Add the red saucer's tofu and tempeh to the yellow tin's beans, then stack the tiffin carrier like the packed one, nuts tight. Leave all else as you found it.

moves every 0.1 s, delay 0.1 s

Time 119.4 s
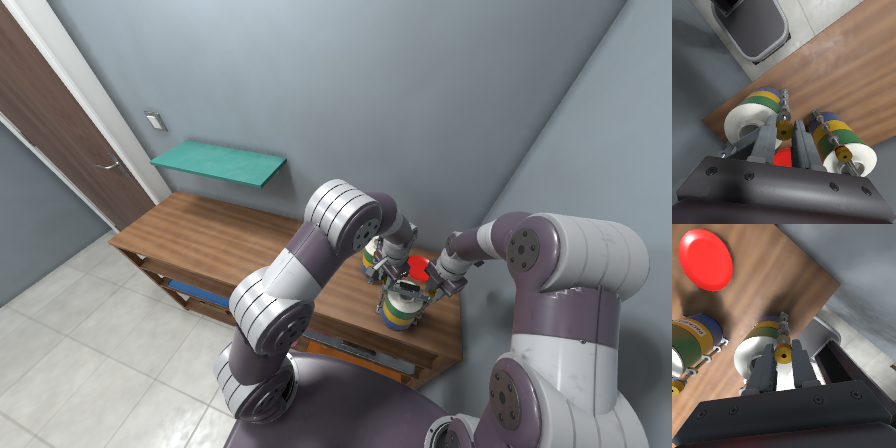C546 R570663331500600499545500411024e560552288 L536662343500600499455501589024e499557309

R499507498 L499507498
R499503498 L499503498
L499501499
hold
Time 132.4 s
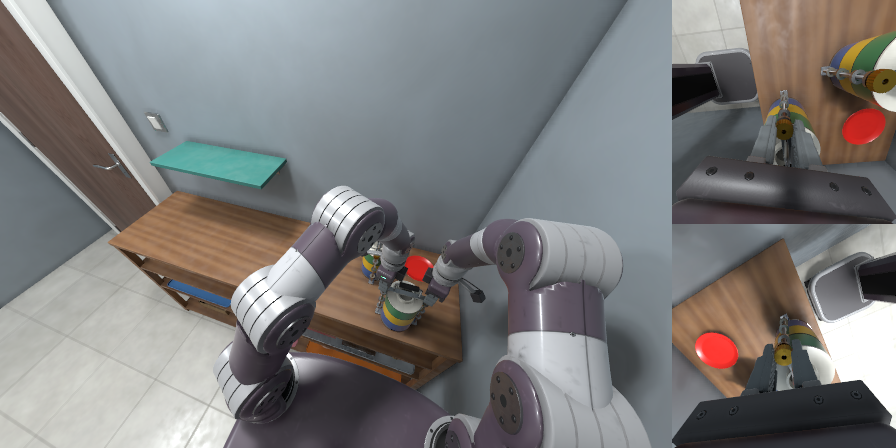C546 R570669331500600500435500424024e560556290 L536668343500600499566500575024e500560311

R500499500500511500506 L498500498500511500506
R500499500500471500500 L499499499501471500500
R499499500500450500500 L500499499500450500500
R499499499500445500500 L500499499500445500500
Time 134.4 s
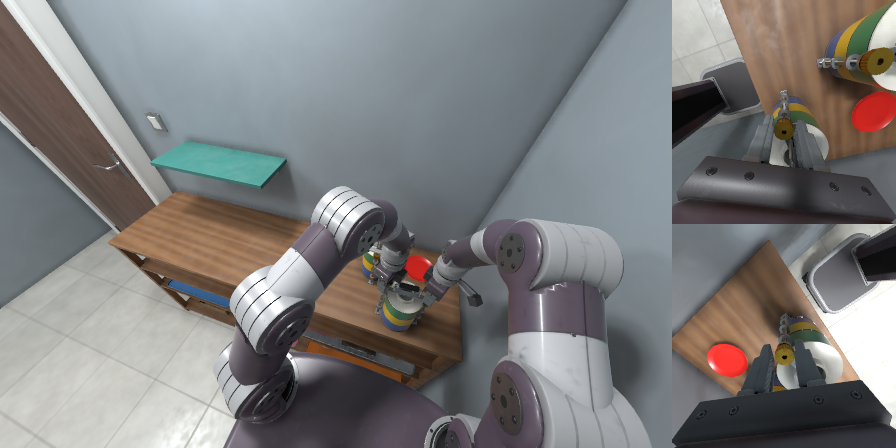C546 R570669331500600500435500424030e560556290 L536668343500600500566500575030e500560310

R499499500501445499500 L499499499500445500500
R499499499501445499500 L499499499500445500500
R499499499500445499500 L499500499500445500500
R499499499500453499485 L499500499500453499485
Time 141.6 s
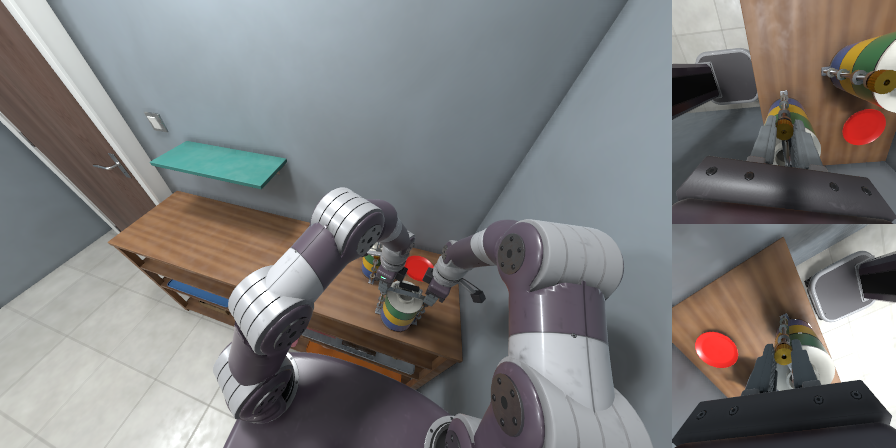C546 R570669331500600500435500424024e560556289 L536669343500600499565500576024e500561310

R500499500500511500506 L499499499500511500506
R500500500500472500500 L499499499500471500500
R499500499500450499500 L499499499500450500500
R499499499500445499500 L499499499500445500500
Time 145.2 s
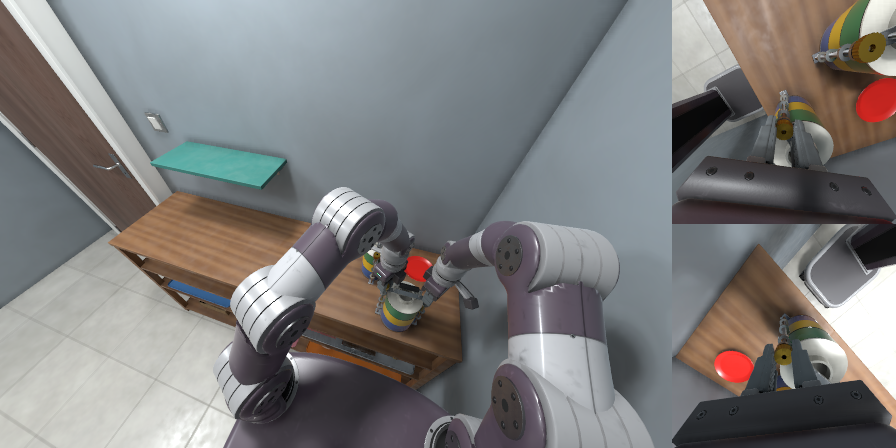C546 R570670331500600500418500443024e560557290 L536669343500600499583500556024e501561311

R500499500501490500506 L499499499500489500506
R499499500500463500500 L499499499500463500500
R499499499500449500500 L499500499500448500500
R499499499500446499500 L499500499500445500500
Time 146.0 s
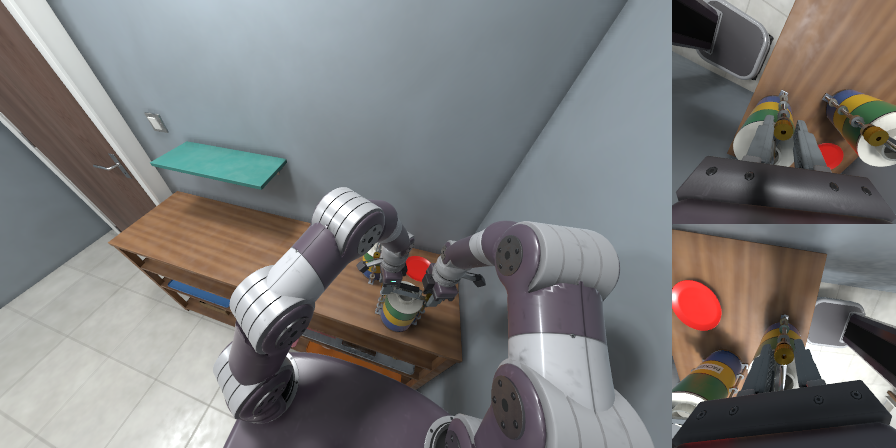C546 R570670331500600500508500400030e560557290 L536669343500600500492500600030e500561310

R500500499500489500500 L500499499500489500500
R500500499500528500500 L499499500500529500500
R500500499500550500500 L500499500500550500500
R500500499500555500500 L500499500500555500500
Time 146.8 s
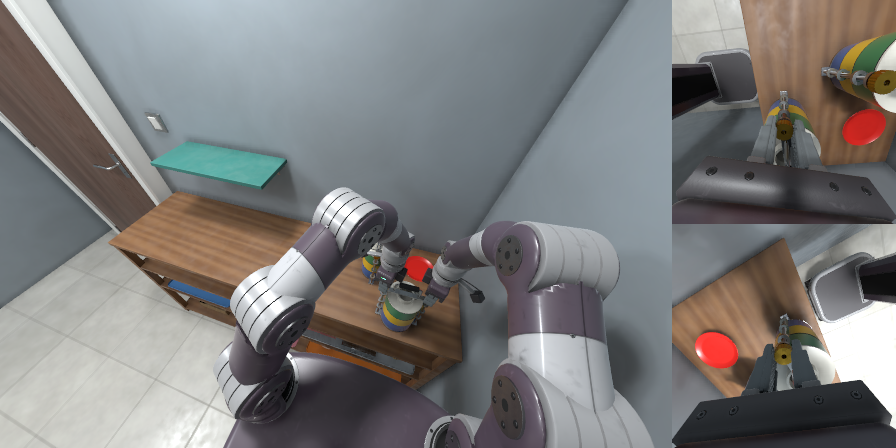C546 R570670331500600500435500424023e560557290 L536669343500600499566500575024e501561310

R500500500500533500500 L499499498500533500500
R500500500500513500500
hold
L499499499500500500500
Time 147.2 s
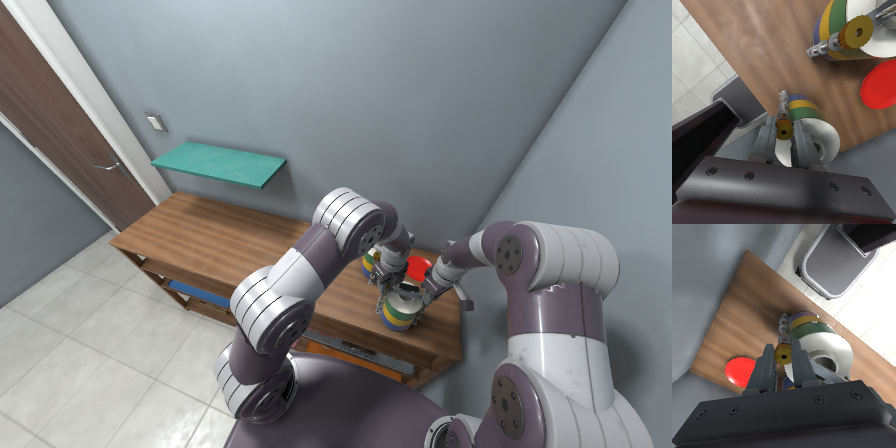C546 R570670331500600500411500455023e560557290 L536669343500600499589500545024e501561311

hold
R499499499500500500500
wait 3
R500499499500478500510 L499499499500478500510
R500499500501456499507 L499499499500456500507
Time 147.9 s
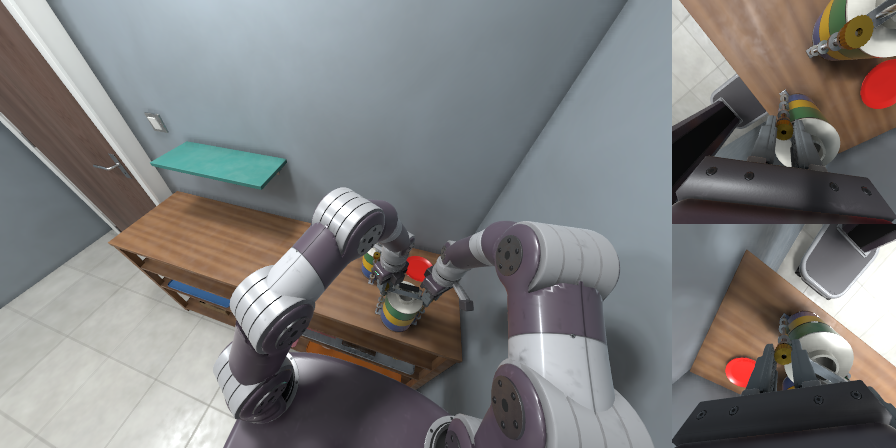C546 R570670331500600500412500453023e560557289 L536669343500600499588500547024e500561310

R500499500501446499500 L499499499500446500500
R499499499500445499500 L499500499500446500500
R499499499500445500500 L499500499500445500500
R499500499500445500500 L499499499500445500500
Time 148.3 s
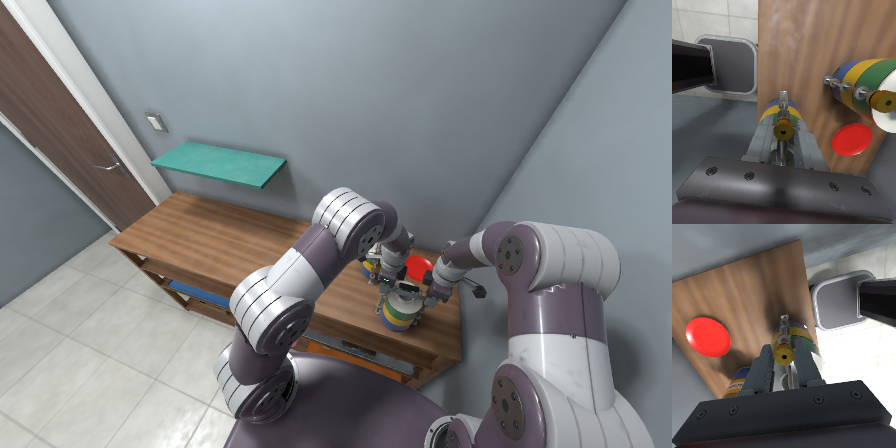C546 R570670331500600500470500405030e560557289 L536669343500600500531500595031e500561311

R499500499500446499500 L500499499500446500500
R499499499500453499485 L500499499500453499485
R499499499500489500500 L499499499500489499500
R500499499500529500500 L499499499500528500500
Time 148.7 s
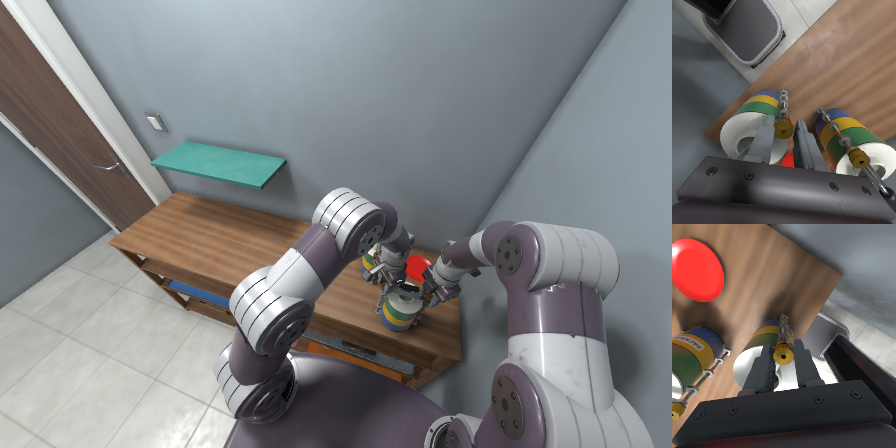C546 R570670331499600500537500407024e560557290 L536669343501600500464500593024e500561310

R500499499500550500500 L498499499500550501500
R500499500500554500500 L498499499500555500500
R500499500500555500500 L498499499500556500500
R500499500500555500500 L498499499500555501500
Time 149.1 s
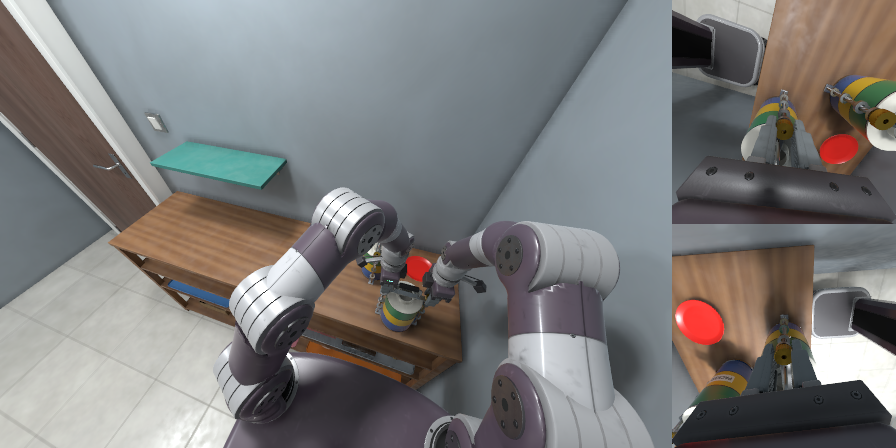C546 R570670331500600500470500405024e560557290 L536669343501600499531500595024e500561310

R500499500501555500500 L498499499501555501500
R500499500501548500510 L498499499501548500510
R500499500500512500506 L498499499500512500506
R500499500500472500500 L498499499500472500500
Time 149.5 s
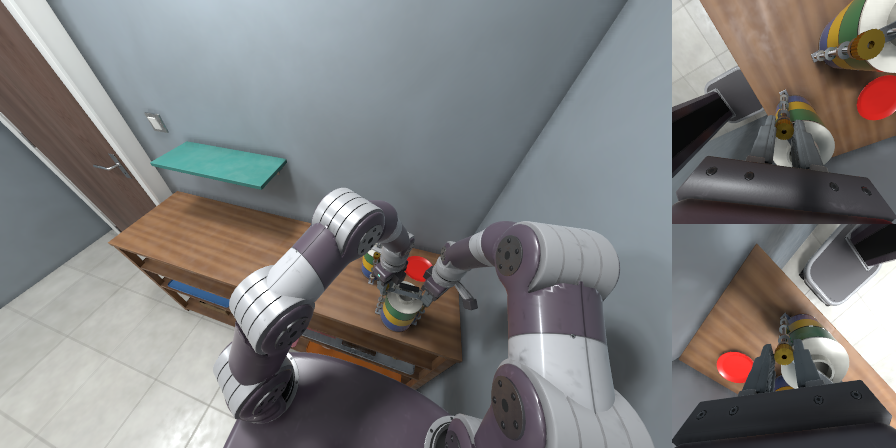C546 R570670331500600500416500446032e560557290 L536669343500600499584500554034e500561310

R499499499500450500500 L500499500500450500500
R499499499500445500500 L500499499500445500500
R499499499500445499500 L500499499500445500500
R499499499501446499500 L499499499500445500500
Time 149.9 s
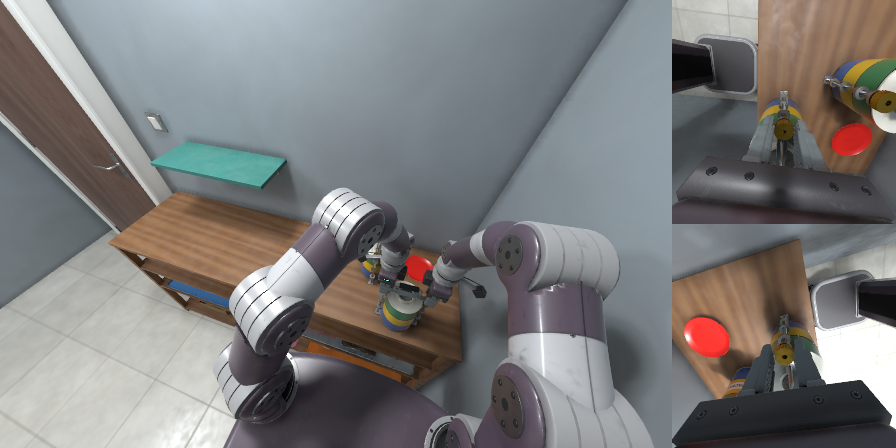C546 R570670331499600500470500405030e560557290 L536669343500600500531500595030e500561310

R499499499501446499500 L499500499500446500500
R499499499500453500485 L499500499500453500486
R499499499500488500500 L499499499500489500500
R499499499500528500500 L499499500500529500500
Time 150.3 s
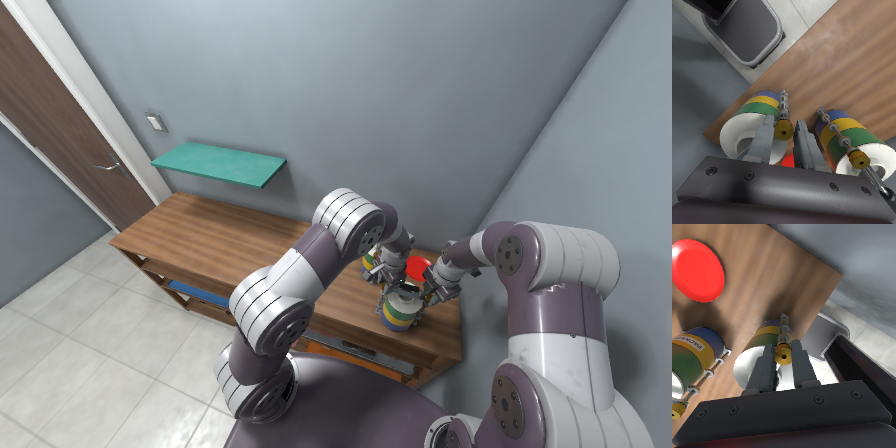C546 R570670331499600500537500407024e560557290 L536669343500600500464500593024e501561310

R499499499500550500500 L499499500500550500500
R499499500500555500500 L499499499500554500500
R499499500500555501500 L499499499500555500500
R499500500500555501500 L499499499500555500500
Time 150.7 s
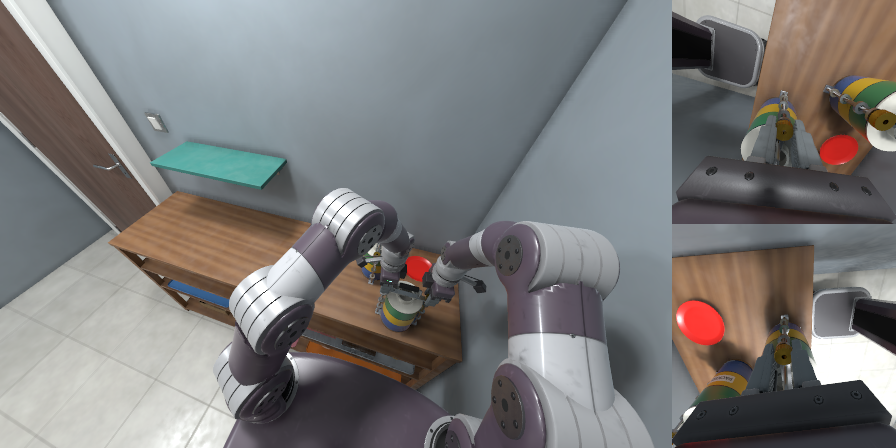C546 R570670331500600500469500405023e560557290 L536669343500600500531500595024e500561310

R499500500500555501500 L499499499500555500500
R500499500500550500510 L499499498500550500510
R500499500500525500507 L499499498500525500506
R499500499500499500500 L499499499500499500500
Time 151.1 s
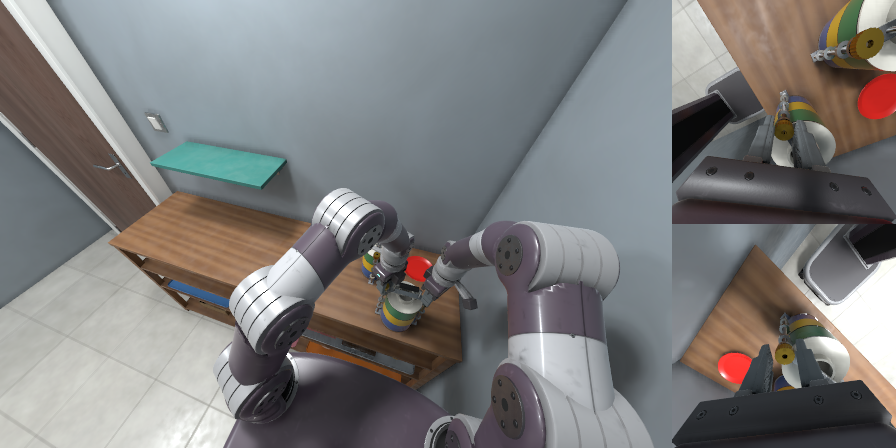C546 R570670331500600500414500449033e560557290 L536670343500600499586500550032e500561310

R499500499501485500500 L499499499500485500500
R499499499500482500500 L499499499500482500500
R499499499500482500500 L499499499500481500500
R499499499500479500500 L500499499500479500500
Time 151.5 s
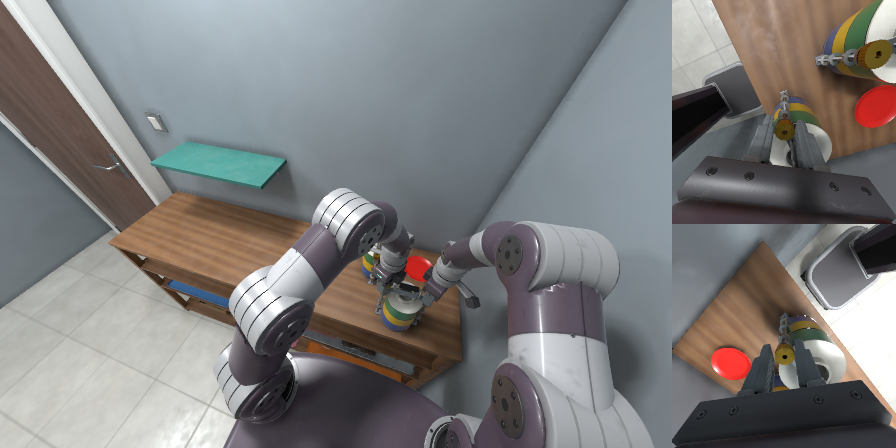C546 R570670331500600500426500433030e560557290 L536669343500600499575500566030e500561310

R499499499500467499500 L500499499500467500500
R499499499500454499500 L499499499500454500500
R499499499500447500500 L499499500500447500500
R500499499500446500500 L499499500500446500500
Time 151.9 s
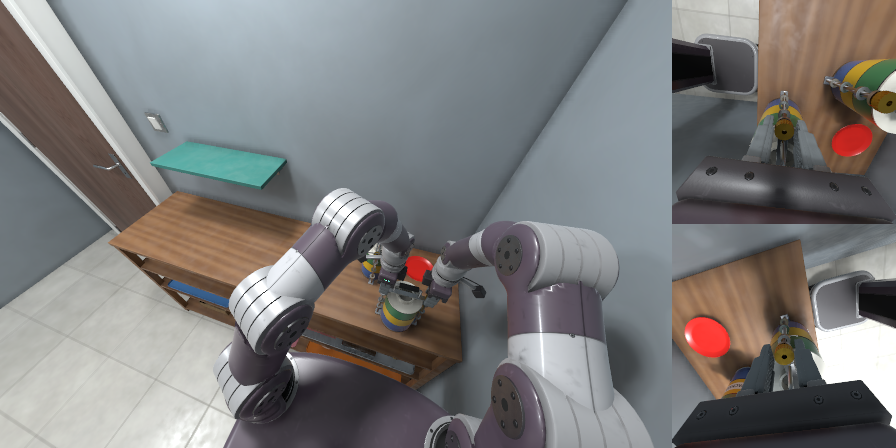C546 R570670331500600500470500405030e560557290 L536669343500600500531500595030e500561310

R500499500501445499500 L499499499500446499500
R499499500501452499485 L499499499500453499485
R499499499500489500500 L499499499500489500500
R499499499500529500500 L499499499500528500500
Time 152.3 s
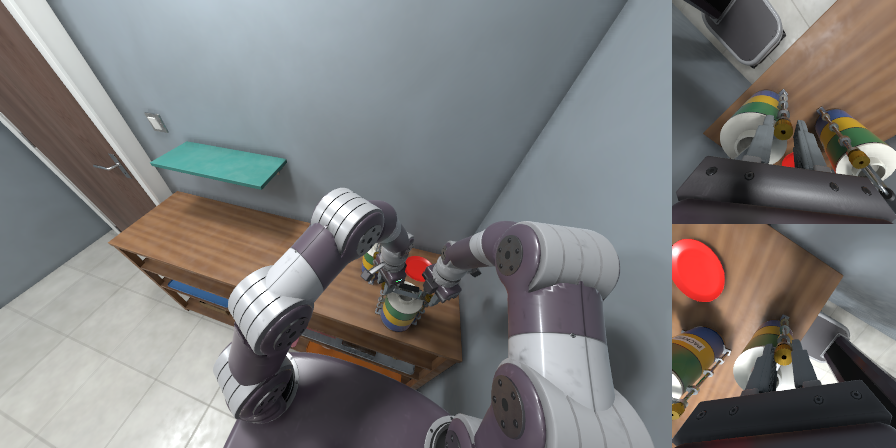C546 R570670331500600500537500407024e560557290 L536669343500600500464500593023e500561310

R499499499500551500500 L500499499500550500500
R499499499500555501500 L500499499500555500500
R499499500500555501500 L500499499500555500500
R499499500500552501500 L500500499501552500500
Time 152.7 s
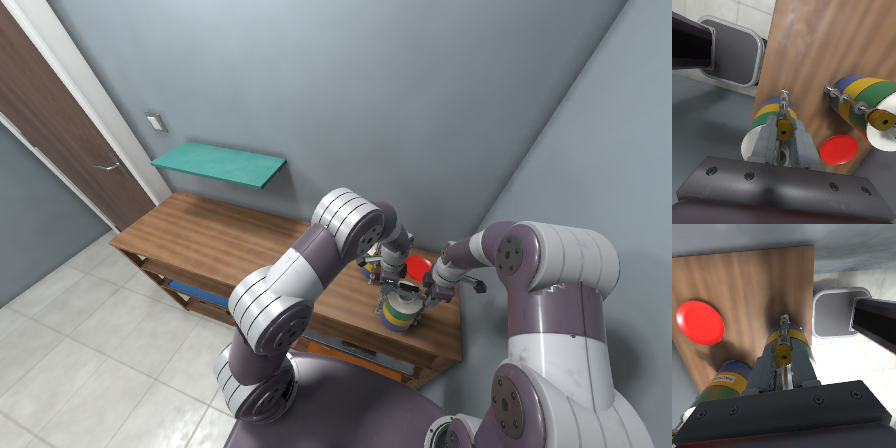C546 R570670331500600500469500405024e560557289 L536669343500600499531501595023e500561310

R499499500500540500500 L499500498501540500500
R500499500500527500500 L499499498500527500500
R500499500501520500500 L499499498500520500500
R500499500501518500500 L499499499500518500500
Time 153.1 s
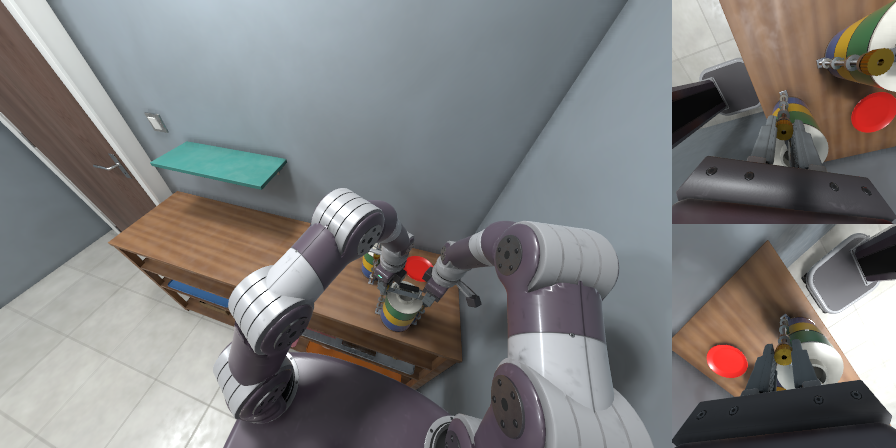C546 R570670331500600500426500433024e560557290 L536669343500600500575500566023e500561310

R500499500500518500500 L499499499500518500500
R500499500500513500510 L499499499500513500510
R500499500501489500506 L499499498500489500507
R500499500500462500500 L499499499500463500500
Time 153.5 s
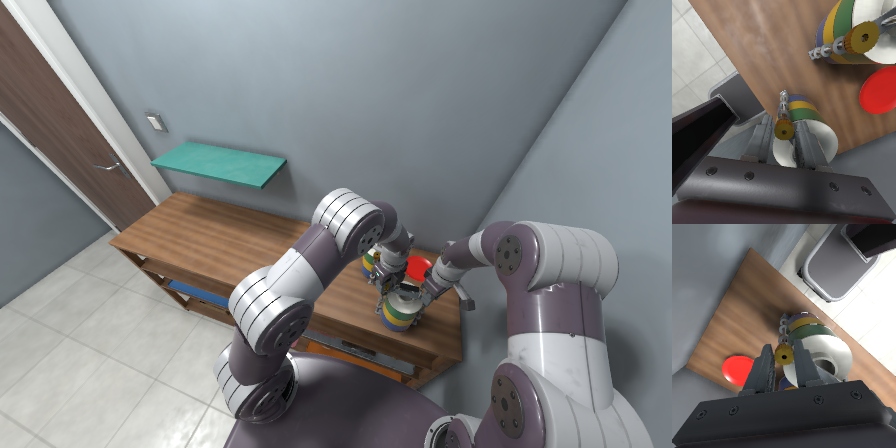C546 R570670331500600500414500449034e560557290 L536669343500600499586500551033e500561310

R499499499500448500500 L500500499500448500500
R499499499500445499500 L500500499500445500500
R499499499500446499500 L499499499500446500500
R499499499500445499500 L499499499500446500500
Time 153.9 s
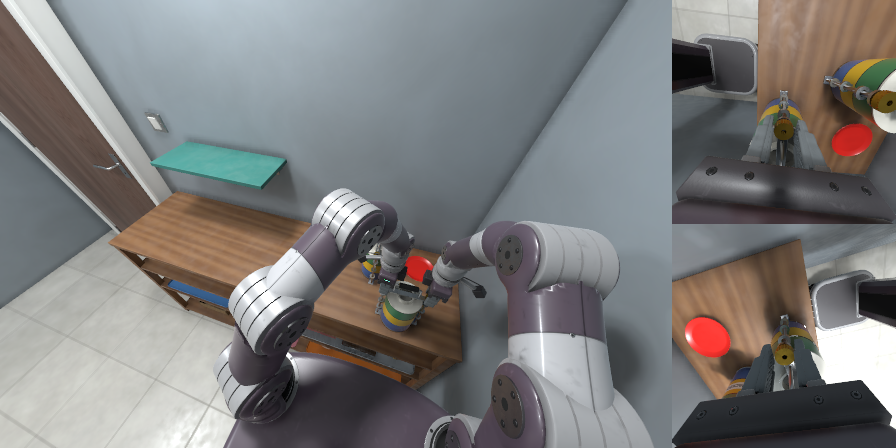C546 R570670331500600500470500405030e560557290 L536670343500600500531500595030e500561310

R499499499500445500500 L499499500500445500500
R499500499500453500485 L499499500500452499485
R499500499501489500500 L499499499500489499500
R499499499501529500500 L499499499500529500500
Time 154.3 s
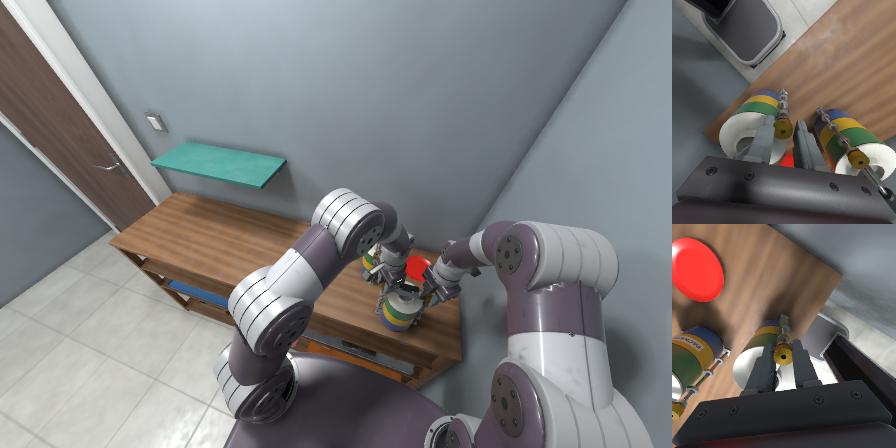C546 R570670331499600500537500407024e560557290 L536669343500600500464500593024e500561310

R500499499500550500500 L499499499500550500500
R500499499500555500500 L499499499500555500500
R499499500500555501500 L499499499500555501500
R499499500500555501500 L499499498500555501500
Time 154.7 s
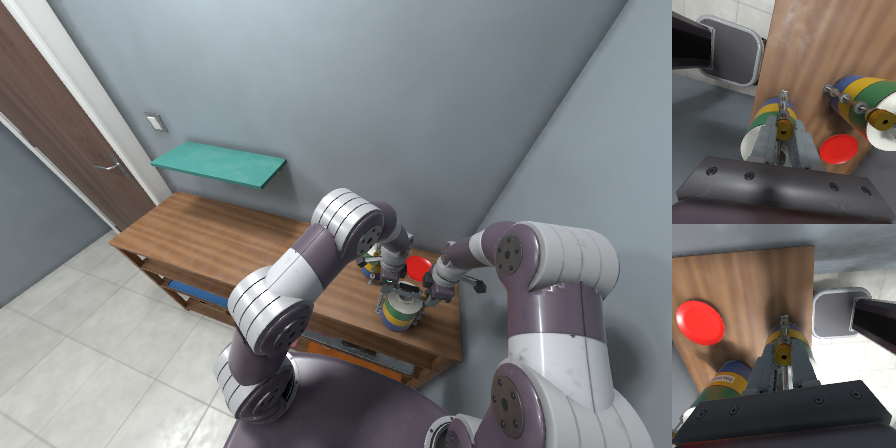C546 R570670331500600500469500405023e560557290 L536669343501600500531500595024e500561310

R500499500500555501500 L499499498500555500500
R499499500500547500510 L499499498500547500510
R499499500501511500507 L499499499500511500506
R499499499500498500500 L499499499500498500500
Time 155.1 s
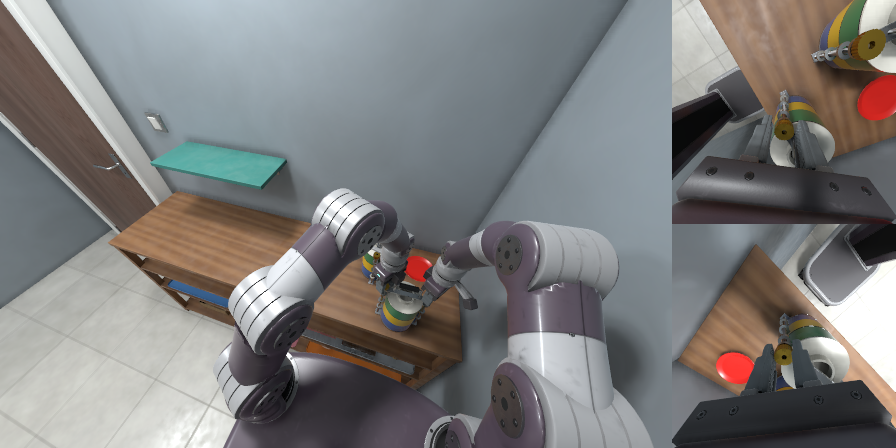C546 R570670331500600500416500446034e560557290 L536669343500600499585500553032e500562310

L499499499500499500500
hold
hold
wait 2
R500499499500497500500 L500500500500497500500
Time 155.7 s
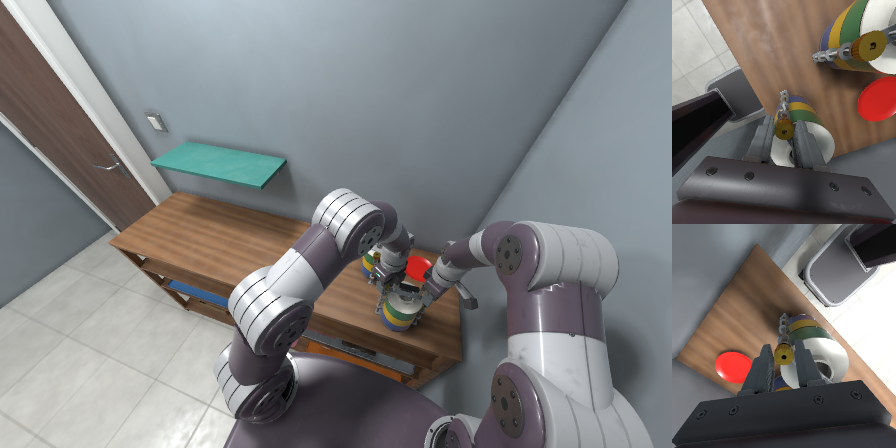C546 R570670331500600500419500441030e560557290 L536669343500600499582501557030e500561310

R500499499500481500500 L500500500500480500500
R499499499500463500500 L499499499500462500500
R499499499500453499500 L499499499500453499500
R499499499501451499500 L499499499500451499500
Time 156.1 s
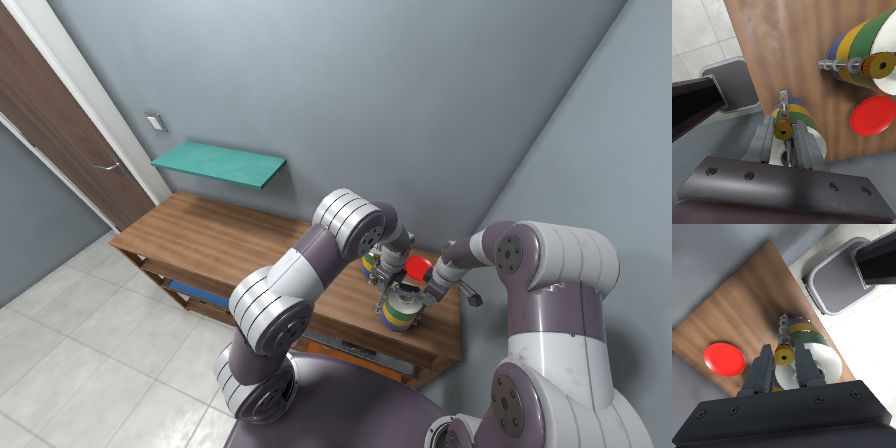C546 R570670331499600499437499422030e560557290 L536669343500600499563501577030e500562310

R499499500501450499500 L499499499500450500500
R499499499500450500500 L499499499500450500500
R499500499500451499500 L500499499500451500500
R500500499500455499470 L500499500500455500470
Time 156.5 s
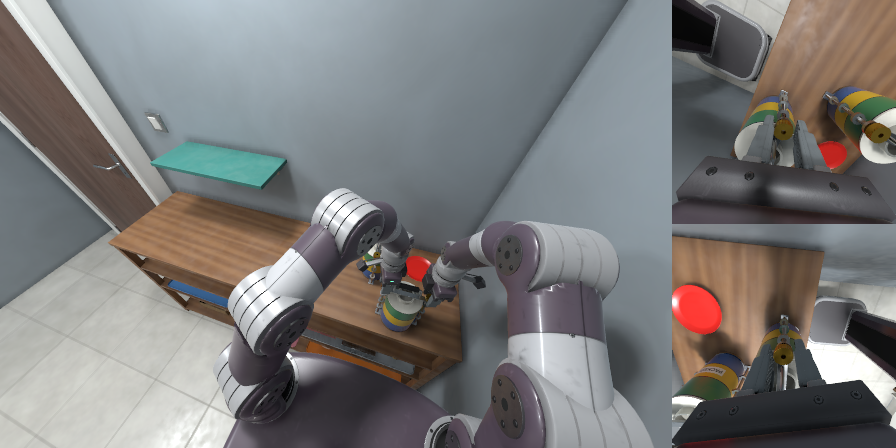C546 R570670331500600500503500400030e560557290 L536669343500600500498500600030e500561310

R499499499500474500500 L499499500500473500500
R499499499500496500500 L499500500500496500500
R499499499500517500500 L498499499500517500500
R499499499500530500500 L498499499500530500500
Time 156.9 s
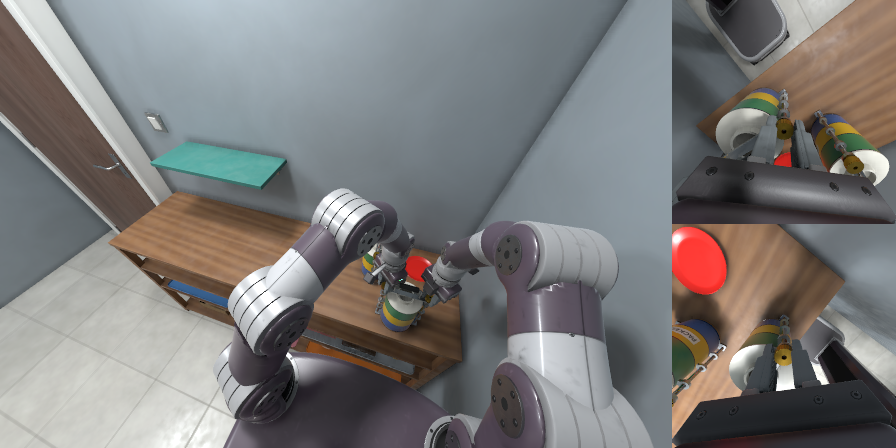C546 R570670331500600500541500409024e560557290 L536669343500600500459500591024e500561310

R499499499500536500500 L498499499500536500500
R499499499500537500500 L498499499500537500500
R499499500500537500500 L498499499500536500500
R499499500500534500500 L498499499500534500500
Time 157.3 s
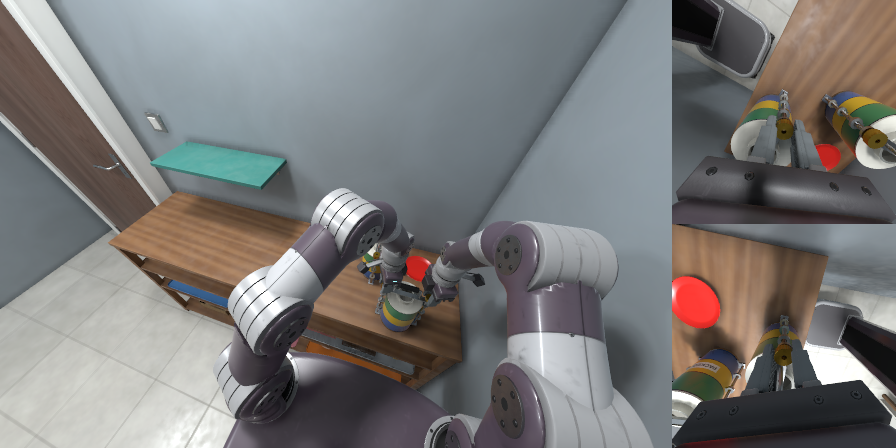C546 R570670331500600500496500400024e560557290 L536669343500600500505500600023e500561310

R499499500501522500500 L498499499500522500500
L498499499500509500500
hold
R499499500500501500500
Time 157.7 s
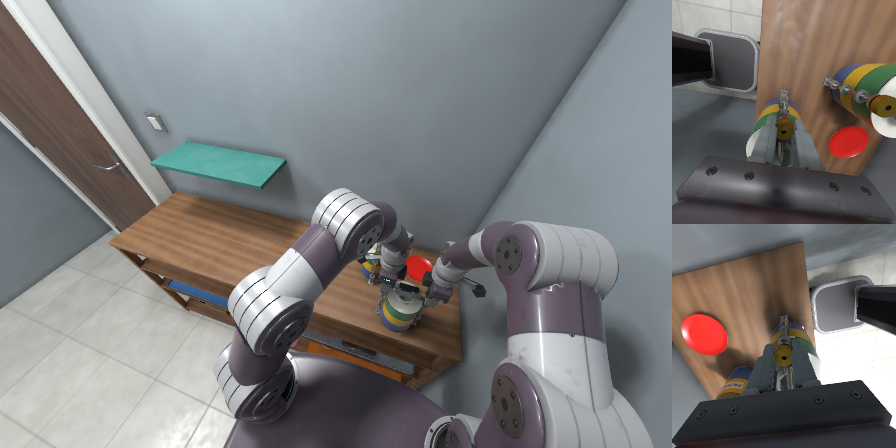C546 R570671331500600500465500406024e560557290 L536669343501600499536500593023e500562311

hold
hold
R499498500500511500500 L498499499500511500500
R499498500500522500500 L498499499500522500500
R499499500501528500500 L498499499500527500500
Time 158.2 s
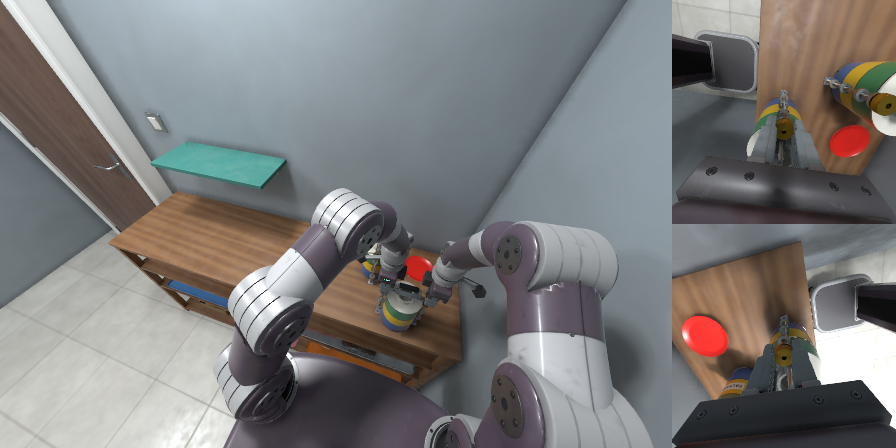C546 R570670331500600499460499409024e560557290 L536669343501600499541500591023e500562311

R499499501501528500500 L498499499500528500500
R499499501500528500500 L498499499501528501500
R499499500500526500500 L498499499501526501500
R500499500501517500500 L498499498500517500500
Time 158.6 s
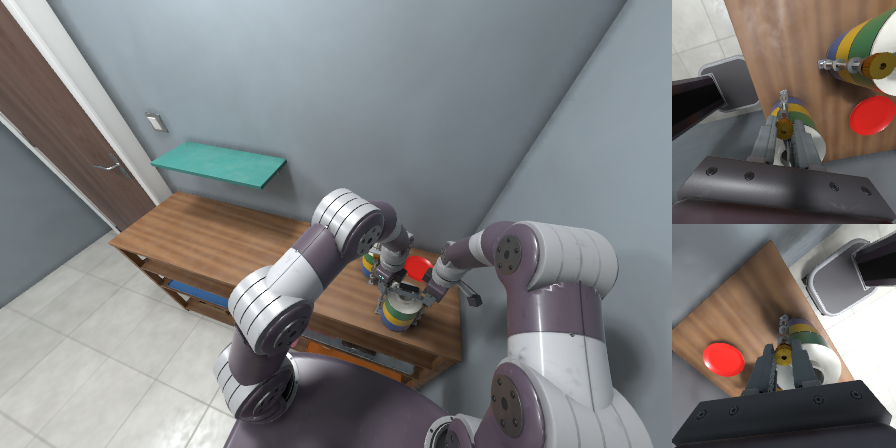C546 R570670331500600499428499431024e560557290 L536669343500600499573500569024e500562311

R500499500501508500500
hold
hold
L499499499500500500500
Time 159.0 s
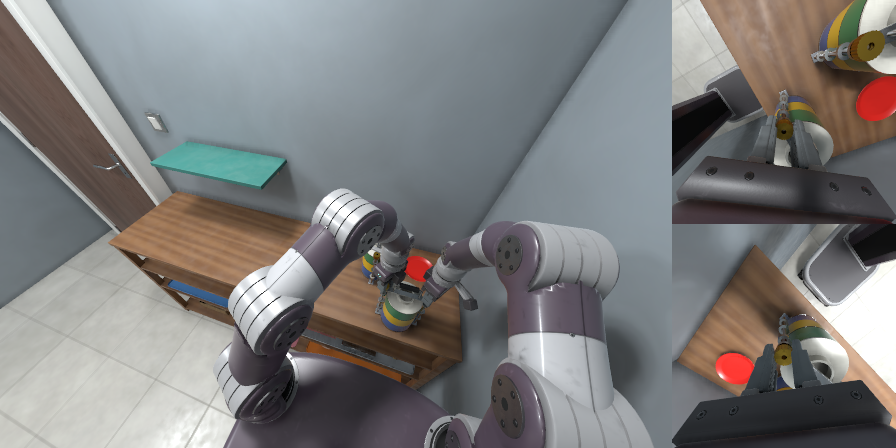C546 R570671331500600500418499443024e560557290 L536669343500600500582500557023e500562310

hold
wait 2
L499499499500500500510
L499499499500500500507
L499499499500499500500
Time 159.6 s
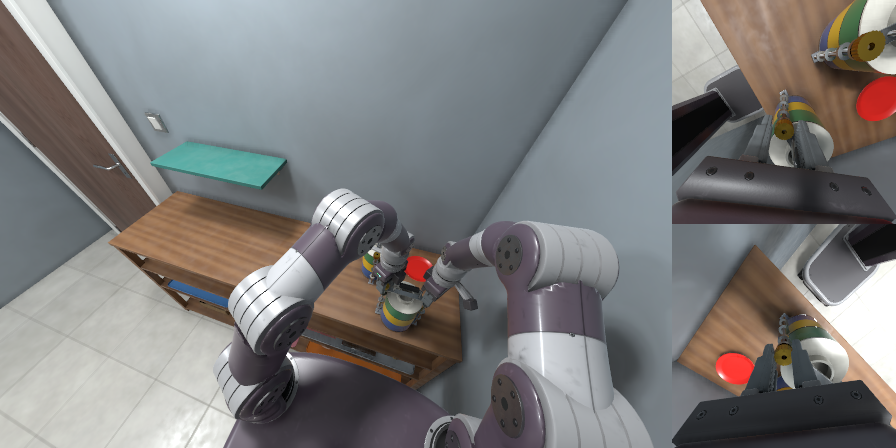C546 R570671331500600500418499443024e560557290 L536669343500600499582500557033e500562311

L499499499500483500500
L499500499500463500500
L499500499500451500500
L500499499500447500500
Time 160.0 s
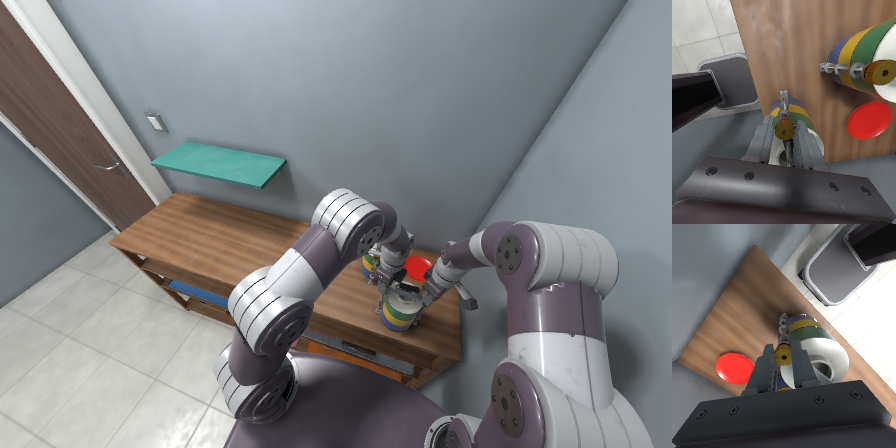C546 R570671331500600500418499443024e561557290 L536670343500600500558500581030e500562311

L500499499500446500500
L500499499500448500470
L499499500500467500500
L499499500500490499500
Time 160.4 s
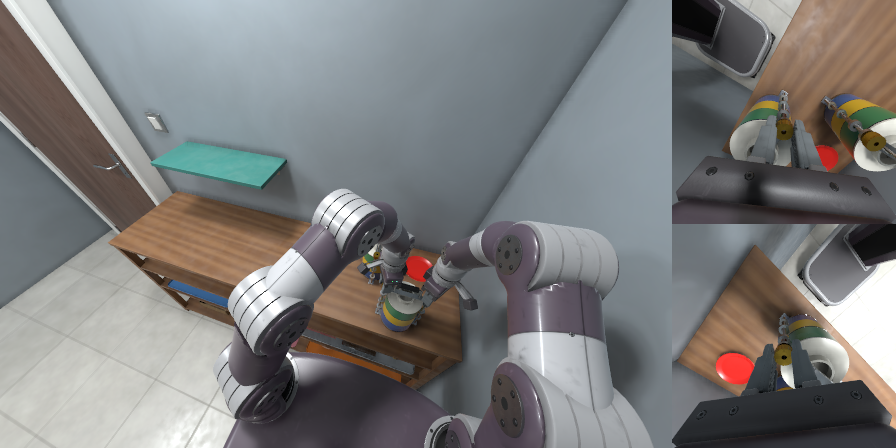C546 R570671331500600500418499443024e561557290 L536669343500600500488500599024e501562310

L499499500500512499500
L499499500500526500500
L499499500500534500500
L499499499500536500500
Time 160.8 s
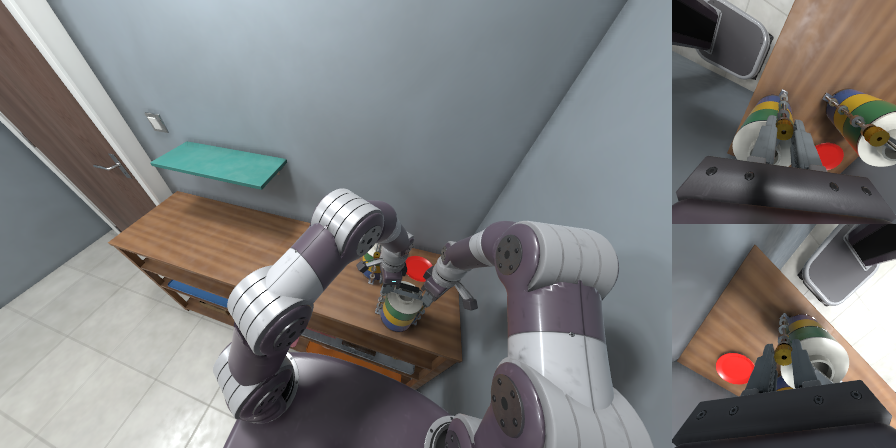C546 R570670331499600500418499443024e560557290 L536669343501600500508500600023e500562310

L499499499500536500500
L500499499500535500500
L500499499500535500500
L499499499501534500500
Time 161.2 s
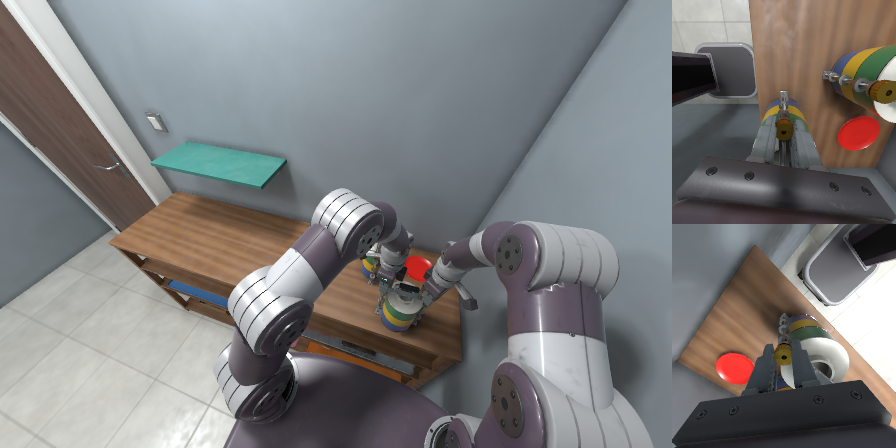C546 R570671331499600500418499443024e561557290 L536669343501600499555500584024e500562311

L499499499501524500500
hold
hold
L499499498500501500500
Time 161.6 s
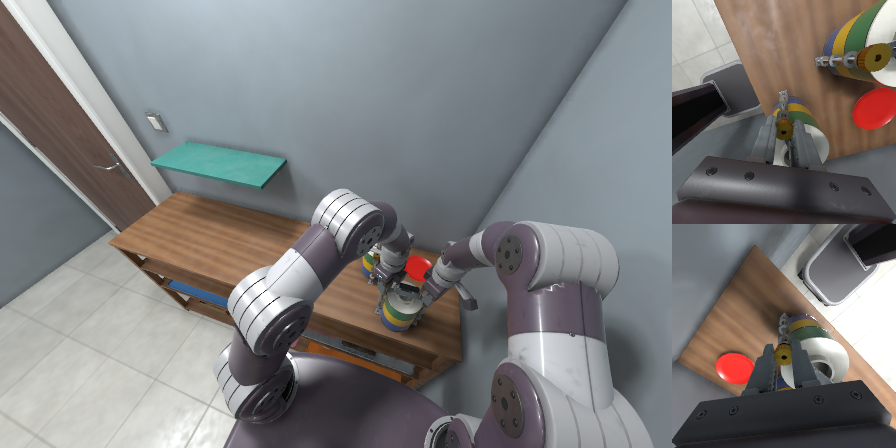C546 R570671331499600500418499443024e560557290 L536669343500600500575500566024e500562310

R500499500500499500510 L499499498500501500510
R500499500500499500507 L499499498500501500507
hold
hold
R499498499
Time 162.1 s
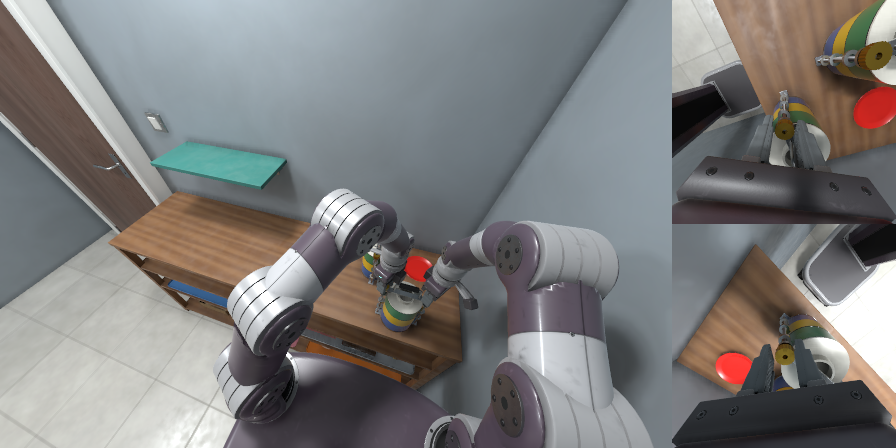C546 R570670331499600500418499443031e560557290 L536669343500600500576500565031e500561310

R499487499 L499487500
R499472499500500499513 L499473499500500500513
R498465490 L491465496
R496466479500500500514 L481466492500500500518
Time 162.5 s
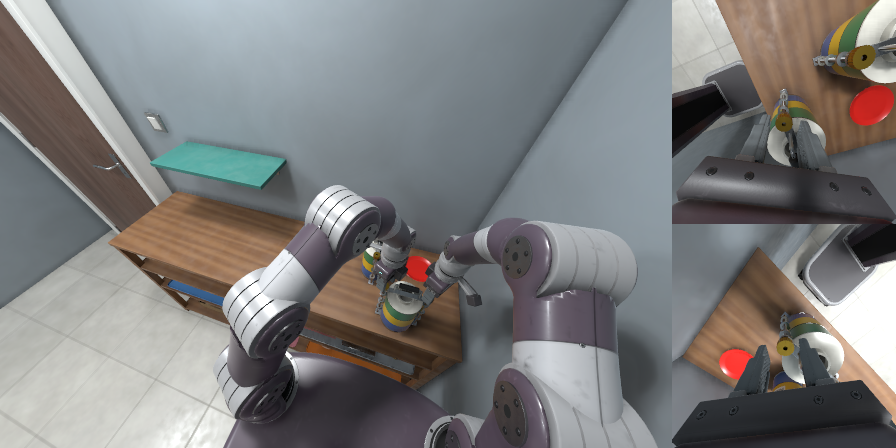C546 R570663331500600500418500443044e559554287 L536663342500600500576500565044e498559308

R493475465 L468475488
R491485454 L457486484
R492492455 L457492485
R493494463 L465494487
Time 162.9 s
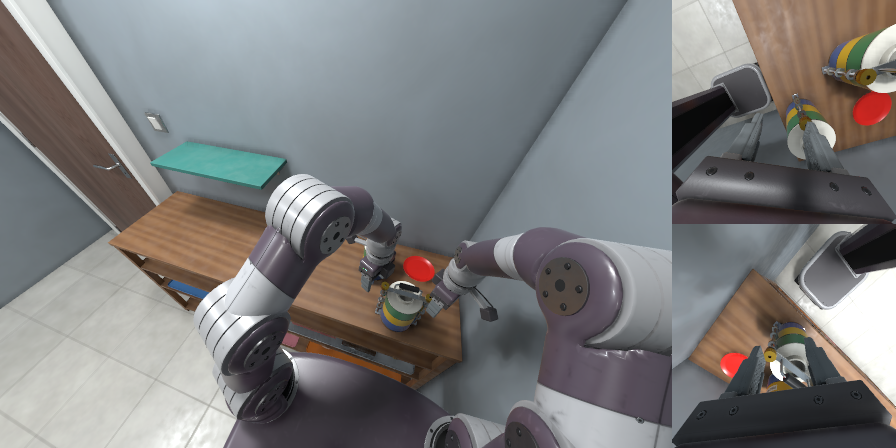C546 R568655316500600500418500443056e557546273 L522654338501600500576499565057e488550302

R496496478 L480496493
L492499497
hold
hold
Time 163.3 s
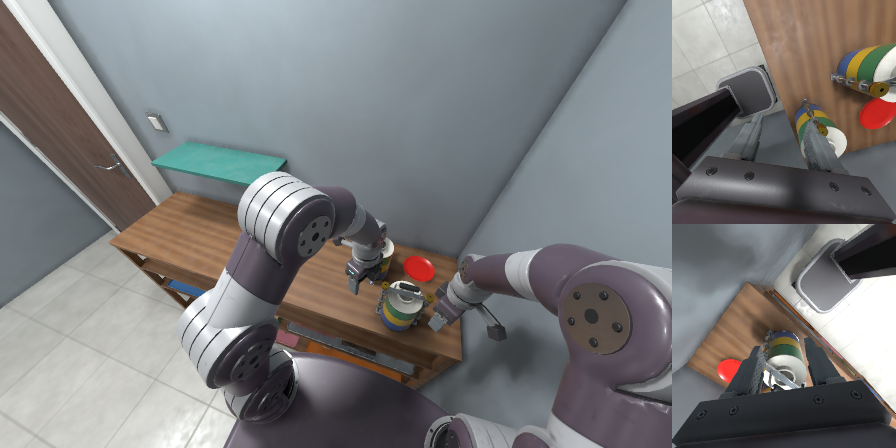C545 R566653309500600500418500443056e555543265 L515652336501600500576500565057e482546299

hold
L499499499
hold
hold
